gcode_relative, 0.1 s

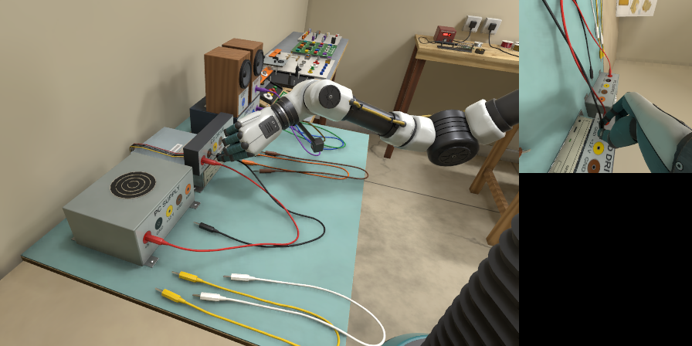R 663 -358 83, 75 -31 -59, 42 90 7, 0, tips 13 35 125, 16 57 126, 6 44 64, -10 42 57, -21 42 52. Base. Camera 677 229 464, -13 -80 -59, -99 11 6

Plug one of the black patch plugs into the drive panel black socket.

G91 G1 X1.4 Y-0.5 Z0.5 A-0.1 B0.1 C-0.4 S0.0
